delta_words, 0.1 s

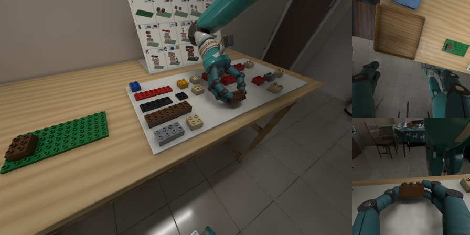R 169 195 289, 40 47 -79, -89 0 -45, 41, tips 0 -29 145, 12 29 146, -12 29 146. L -522 -126 -72, 0 100 0, 78 0 63, 126, tips 0 75 145, 12 -74 147, -12 -74 147. Base. Head -39 46. Camera 998, 0 72 70, 100 0 0

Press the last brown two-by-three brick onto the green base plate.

R down 3 close 15t500528489i500476493m500476493 L right 0 E501500
